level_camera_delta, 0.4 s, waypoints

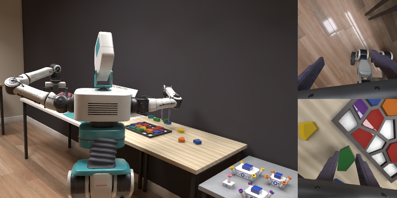R 170 569 2121, 1 100 0, -99 1 13, 44. L -623 429 1789, 0 100 0, 92 0 40, 128. Base. Camera 656, 1 19 98, 100 -5 0

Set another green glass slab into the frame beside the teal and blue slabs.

R383499486500556501492 L500500500
